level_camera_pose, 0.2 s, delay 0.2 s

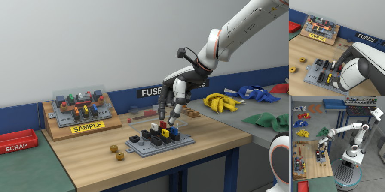R 69 314 900, -29 94 -16, -42 3 91, 20, tips 21 37 177, 22 96 178, 9 62 94, -14 59 84, -31 57 76. Base. Camera 415, 0 26 97, 100 2 0
R517578475471594484458503591020t500500500i500500500m500500500r500500500l500500500 B500500500

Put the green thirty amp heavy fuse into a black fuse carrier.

R522576499476597491491507599021m500499510r500499508l501499506
